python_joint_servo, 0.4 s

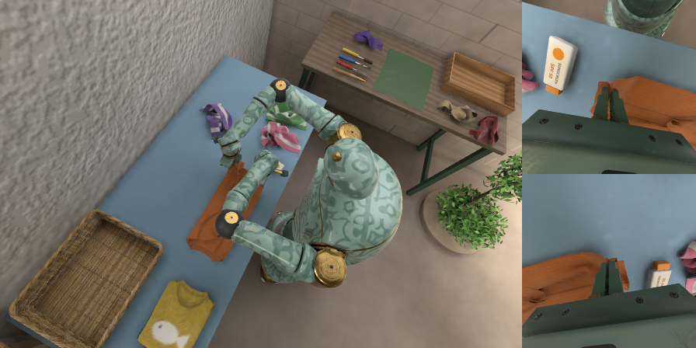R joints 108 27 -112 98 -114 93 51, 494 -141 103, -3 -12 -99, -17 -98 12, 3. L joints 101 -3 -102 103 112 -85 121, 339 -107 106, -2 -12 -99, 17 98 -12, 6. Torso joints 275. Base. Camera 340 382 1148, 1 -44 -90, -96 -26 12
right.servo_j([1.882, 0.472, -1.952, 1.702, -1.993, 1.628, 0.886])
right.gripper.move(0.003)
left.servo_j([1.761, -0.055, -1.776, 1.795, 1.954, -1.480, 2.113])
left.gripper.move(0.006)
torso.move(0.275)
base.move(0.000, 0.000, 0.000)

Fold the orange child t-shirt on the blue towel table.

right.servo_j([1.943, 0.344, -1.953, 1.617, -1.959, 1.736, 0.859])
right.gripper.move(0.005)
left.servo_j([1.794, 0.086, -1.723, 1.921, 1.969, -1.455, 2.084])
left.gripper.move(0.000)
